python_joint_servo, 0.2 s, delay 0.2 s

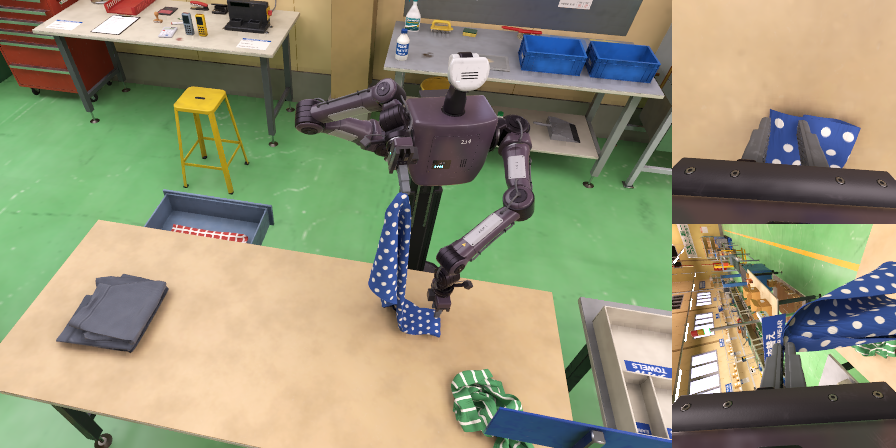R joints 161 64 -106 119 -78 -4 54, 512 -271 1453, 91 0 -40, -40 0 -91, 2. L joints 78 -9 -112 56 -67 1 62, 480 -74 830, -1 0 -100, 100 -9 -1, 30. Torso joints 797. Base. Camera 1354 -541 2217, -69 8 -72, 10 99 1
right.servo_j([2.808, 1.124, -1.857, 2.074, -1.365, -0.074, 0.938])
right.gripper.move(0.002)
left.servo_j([1.353, -0.154, -1.948, 0.974, -1.168, 0.010, 1.078])
left.gripper.move(0.030)
torso.move(0.797)
base.move(0.000, 0.000, 0.000)

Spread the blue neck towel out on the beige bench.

right.servo_j([2.807, 1.124, -1.857, 2.074, -1.364, -0.075, 0.938])
right.gripper.move(0.004)
left.servo_j([1.320, -0.180, -1.977, 0.916, -1.135, 0.009, 1.031])
left.gripper.move(0.027)
